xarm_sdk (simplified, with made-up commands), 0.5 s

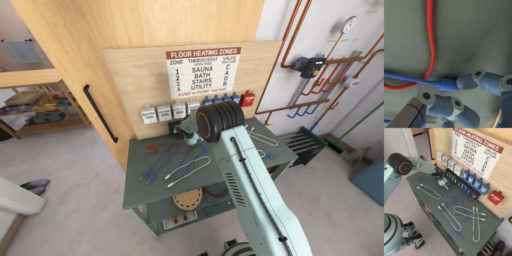R 626 -3 10, 29 -31 -90, 63 -65 43, 31, tips 0 28 103, 19 11 133, -19 11 133. Base. Camera 53 186 685, 72 -21 -66, -28 -96 0
arm.set_servo_cartesian([625.7, -3.0, 10.0, 154.6, 0.5, 44.0])
arm.set_gripper_position(188)
arm.move_thumb(0.0, 28.0, 102.6)
arm.move_index(18.6, 10.7, 132.9)
arm.move_middle(-18.8, 10.7, 133.2)
base.move(0.0, 0.0, 0.0)

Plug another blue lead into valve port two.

arm.set_servo_cartesian([621.5, 0.8, -1.2, 154.5, 0.4, 44.1])
arm.set_gripper_position(187)
arm.move_thumb(0.0, 28.0, 102.5)
arm.move_index(19.1, 11.0, 133.1)
arm.move_middle(-19.3, 10.9, 133.4)
base.move(-0.1, 0.0, 0.0)
